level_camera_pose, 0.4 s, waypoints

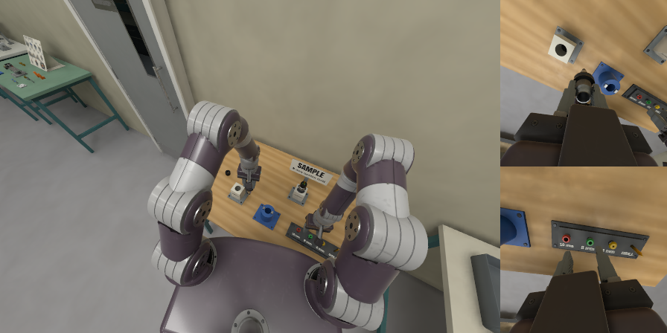R 276 772 226, -1 100 -1, 98 1 -19, 45. L -4 669 406, -1 100 -1, 98 0 -21, 31. Base. Camera 878, 0 80 61, 100 0 0
R569693306499600499598501481045 L499667351499600499598500479031 B500500500

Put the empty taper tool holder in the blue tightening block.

R573702304500600501598500481045 L517667337500600499592500462021
